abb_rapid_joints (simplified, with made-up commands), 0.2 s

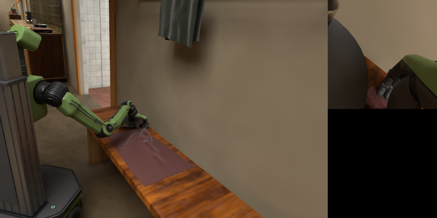R joints 26 32 79 -80 37, 571 -480 16, -6 -11 -99, 68 -73 4, 22, tips 14 28 124, 21 64 125, 4 67 125, -12 63 122. Torso joints 303. Camera -913 -887 796, 92 15 -37, 19 -98 7
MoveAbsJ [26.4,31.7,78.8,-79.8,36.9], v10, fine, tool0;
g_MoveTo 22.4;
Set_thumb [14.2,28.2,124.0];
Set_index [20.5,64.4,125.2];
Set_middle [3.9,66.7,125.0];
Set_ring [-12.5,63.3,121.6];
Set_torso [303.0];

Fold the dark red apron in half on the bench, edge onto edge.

MoveAbsJ [26.2,31.8,78.7,-79.6,36.9], v20, fine, tool0;
g_MoveTo 0.0;
Set_thumb [17.2,49.2,117.0];
Set_index [20.5,54.3,121.7];
Set_middle [3.9,60.9,123.4];
Set_ring [-12.5,61.1,121.6];
